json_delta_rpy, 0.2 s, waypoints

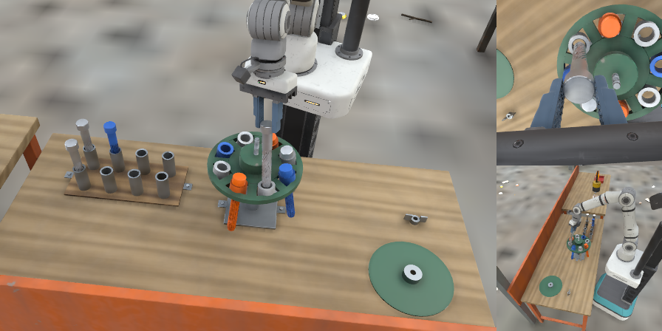R 540 106 346, 15 13 -98, -15 -98 -15, 31. Base. Camera 1255 348 992, -65 -25 -72, -41 91 4

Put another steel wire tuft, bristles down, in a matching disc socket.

{"arm": {"position": {"x": 5.5, "y": 4.4, "z": -33.2}, "rotation": {"roll": 0.1, "pitch": -0.1, "yaw": 0.0}, "grip": 0.18}, "base": {"forward": -0.1, "left": 0.0, "turn_left": 0.0}}
